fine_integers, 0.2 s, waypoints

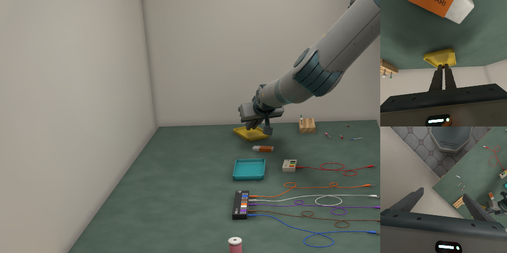R 602 -11 273, 0 0 -100, 0 100 0, 128. L 813 311 35, 79 -21 -57, 25 97 0, 8. Camera -879 1344 659, 86 -41 -30, -46 -89 -9
60156,-1100,27310,-3,-31394,31,12800,81265,31077,3534,2786,21667,-1462,807

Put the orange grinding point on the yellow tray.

60136,-1105,27322,-3,-31403,15,12800,80863,31179,2599,2780,21669,-1444,685
